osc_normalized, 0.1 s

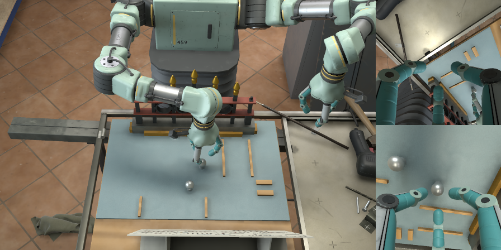R 492 38 99, 0 0 -100, -95 32 0, 39, tips 0 -28 146, 24 14 146, -24 14 146. L 467 361 274, 0 0 -100, 100 -4 0, 46, tips 0 31 147, 27 -15 147, -27 -15 146. Base. Camera 1276 20 1186, -64 -2 -77, -4 100 0

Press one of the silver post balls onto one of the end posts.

[0.000, -0.001, -0.036, 0.000, 0.000, 0.000, 0.45, 0.000, 0.000, 0.000, 0.000, 0.000, 0.000, 0.000, 0.000, 0.000, 0.000, 0.000, 0.000, 0.000, 0.000, 0.000, 0.35, 0.000, 0.000, 0.000, 0.000, 0.000, 0.000, 0.000, 0.000, 0.000, 0.000, 0.000, 0.000]
